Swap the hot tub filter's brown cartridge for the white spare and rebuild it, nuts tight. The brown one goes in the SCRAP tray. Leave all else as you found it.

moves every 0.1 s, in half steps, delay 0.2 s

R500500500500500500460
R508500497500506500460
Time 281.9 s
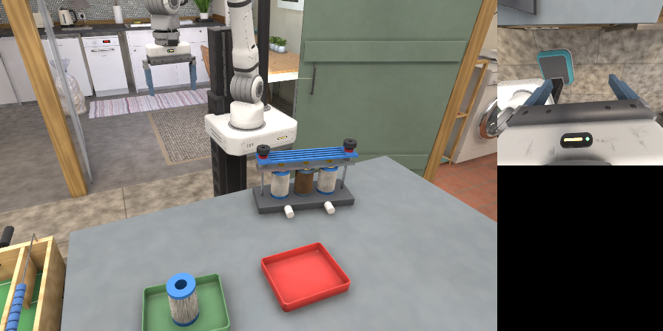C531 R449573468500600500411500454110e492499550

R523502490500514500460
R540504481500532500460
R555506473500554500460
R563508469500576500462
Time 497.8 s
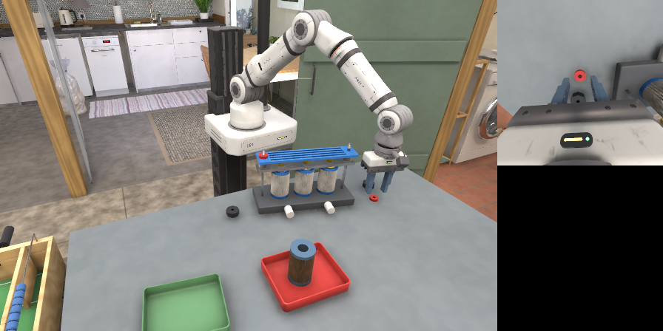C531 R600645444500600501401500484041e550536504

R500512500
R500506500
hold
hold
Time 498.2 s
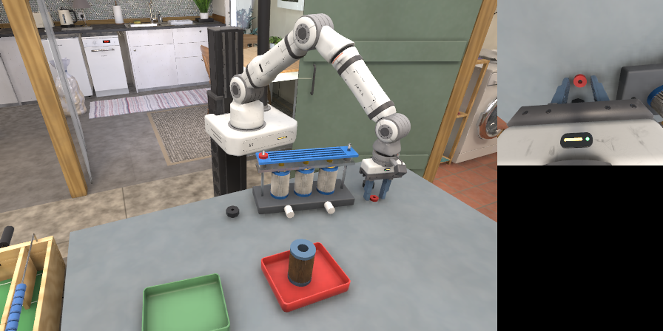C531 R600649444500600501401500484041e551537503

R500498500500500500460
hold
hold
hold
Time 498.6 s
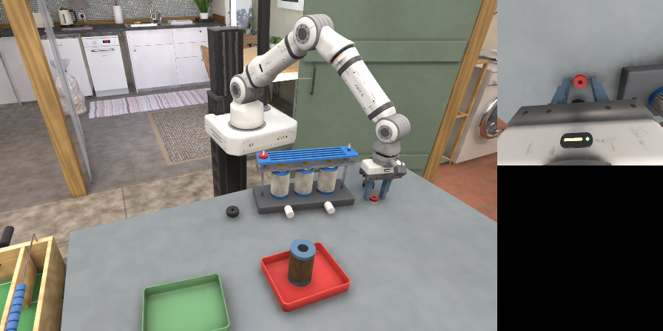C531 R600649444500600501401500484037e551538503

hold
hold
R500496500
R500480500
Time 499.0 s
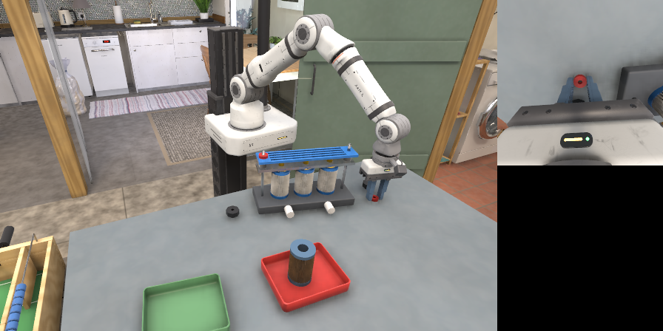C531 R600649444500600501401500484025e551538503

R498458500
R498428502
R498406502
R496394502
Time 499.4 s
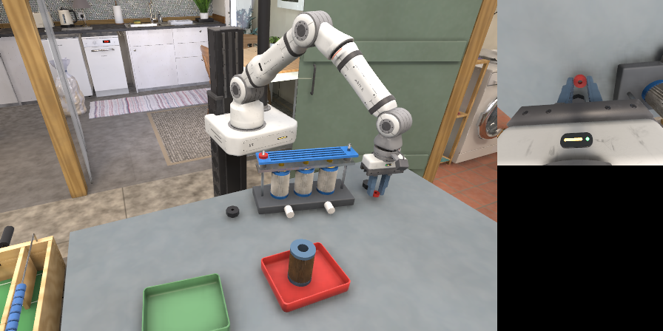C531 R600640444500600500401500484025e549533506

R490392501
R478394504
R463398507
R449404510
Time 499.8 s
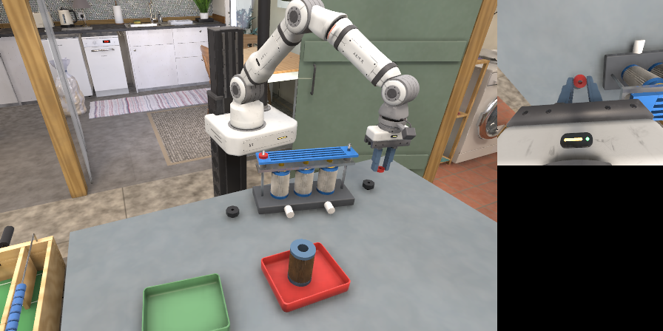C531 R598617444500600500401500484025e543524512

R437412511
R429426512
R427440512
R441462509
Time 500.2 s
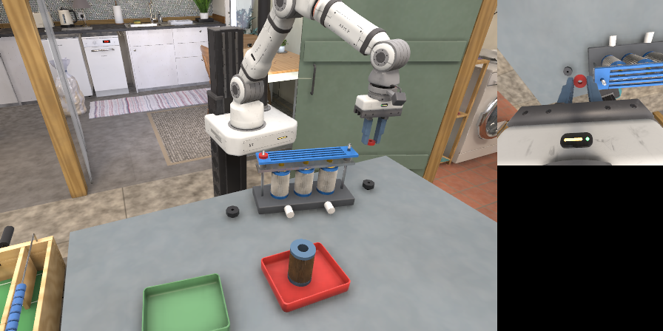C531 R585598446501600500401501484025e532514520

R461484507
R482504502500500502500
R494512499
R500512500
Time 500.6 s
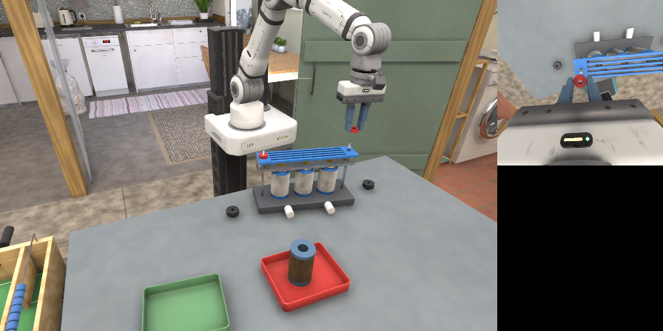C531 R575593448500600500401500484025e527511524

R500508500
hold
hold
hold
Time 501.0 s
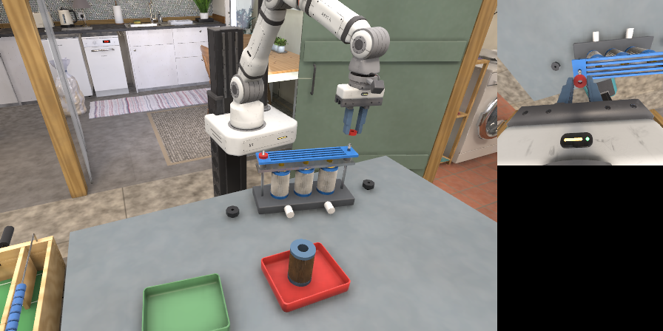C531 R575595448500600500401500484025e527511523

R500516500
R500532500
R502534500
R500528500
R500522502
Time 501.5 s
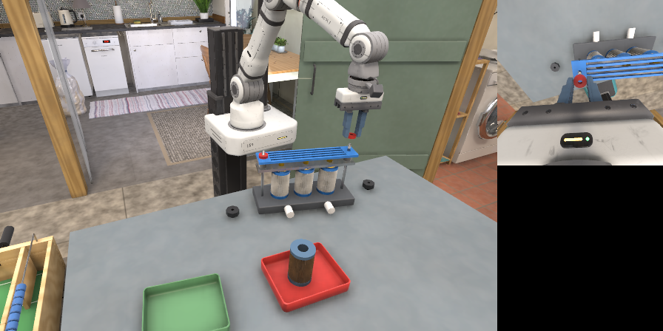C531 R575600447500600500401500484025e528512522

R500516500
R500510500
hold
hold
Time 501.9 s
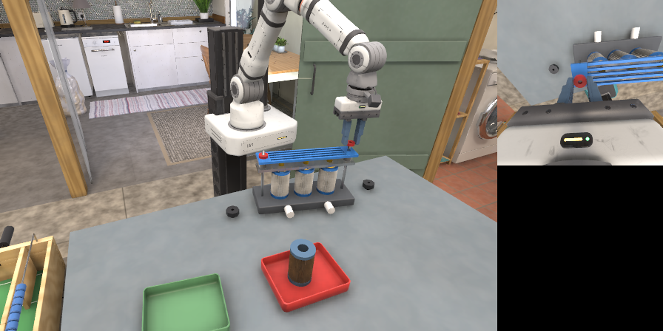C531 R575604448500600500401500484025e529512521

hold
R502506498
R504514496
R504514498
R504510498
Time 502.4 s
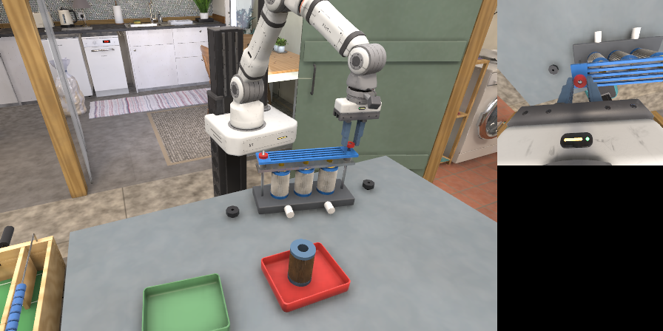C531 R575605447500600500401500484025e529513520

R500506502
R496506504
R494506505
hold
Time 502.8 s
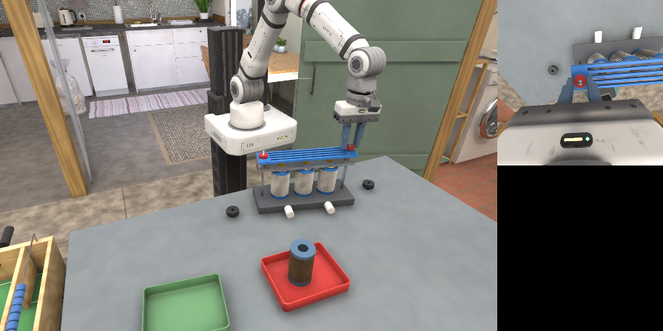C531 R575606447500600500401500484025e529513521

R500506502
R502508500
R502506500
R500502500
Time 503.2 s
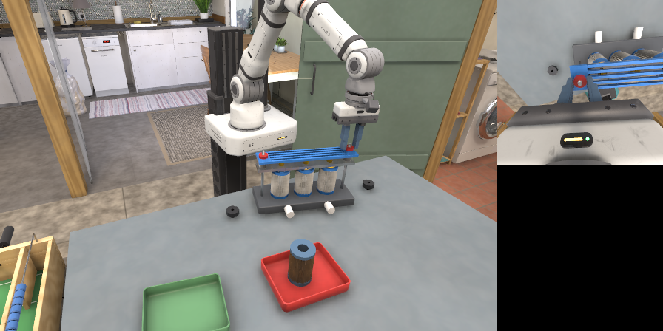C531 R575608448500600500401500484025e529513520

hold
hold
R500500500500500500516
hold
hold
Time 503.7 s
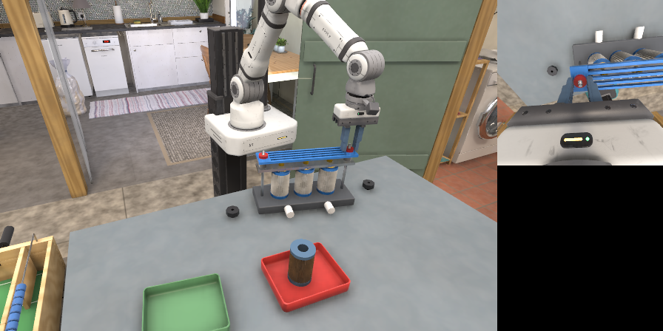C531 R575608448500600500401500484025e529513520

hold
hold
hold
R500488500
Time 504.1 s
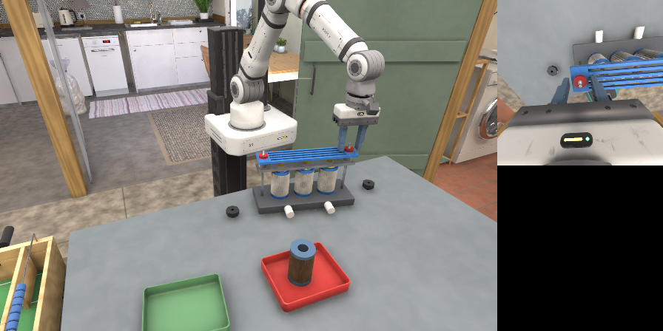C531 R575609448500600500401500484041e529513520

R500470500
R504452502500496500500
R510442505500488500500
R527456512500478500500
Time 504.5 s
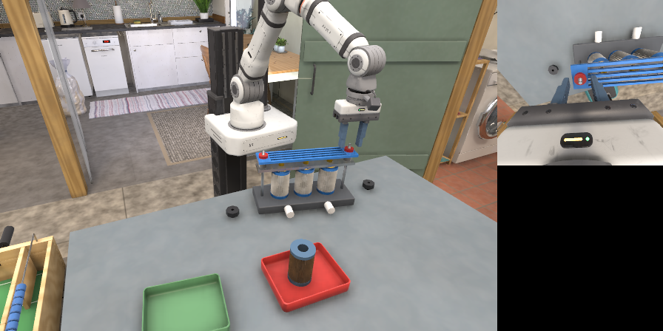C531 R576603448500600500401500483041e528512522

R550484522500464500500
R570520530500448500511
R577546535500430500500
R572566532502420500500
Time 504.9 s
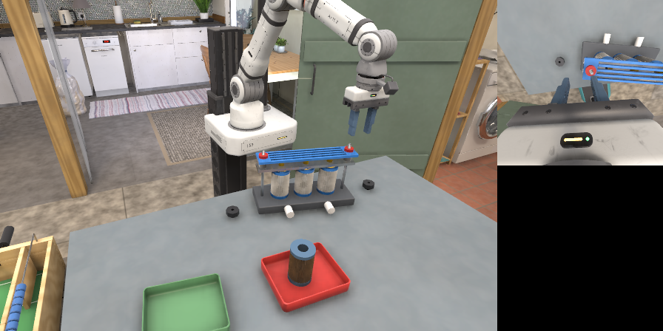C531 R586599452500600500409500458041e532512523

R560582527502418500500
R543596518500426500500
R525602512500440498500
R511596507500460498500
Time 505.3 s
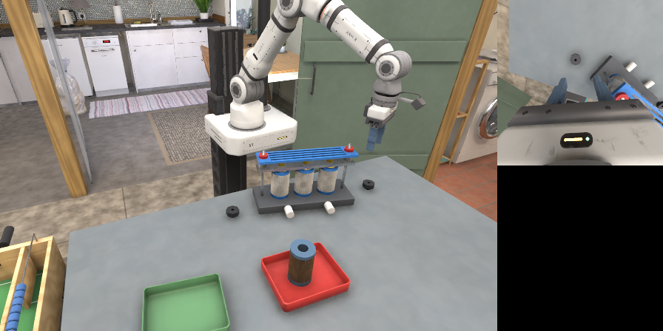C531 R599616458499600500448500414052e542518520

R504580500
R500556500500496500500
R500532500
R498518502
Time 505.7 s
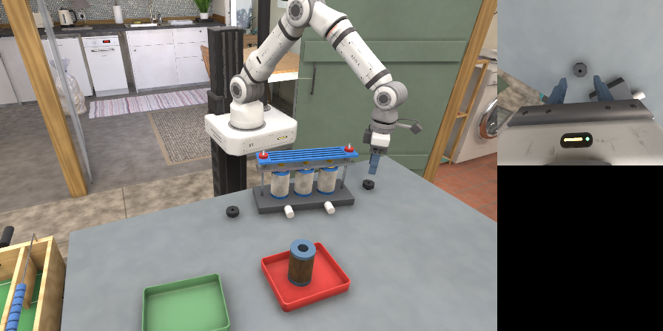C531 R600634459500600500465500406052e547524516

hold
R500502500
R500500500
R500502500
